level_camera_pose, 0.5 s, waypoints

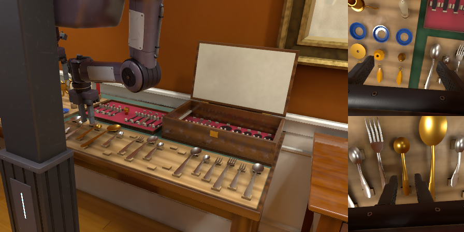R -317 423 1026, 10 99 1, 89 -9 -45, 30. L -497 290 1198, 2 99 15, 91 5 -41, 110. Base. Camera 495, 2 36 93, 100 -5 0
R421606507510599501589491455030 L376573550502599515591505459110 B500500500

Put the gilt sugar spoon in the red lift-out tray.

R421616507510599501589491455009
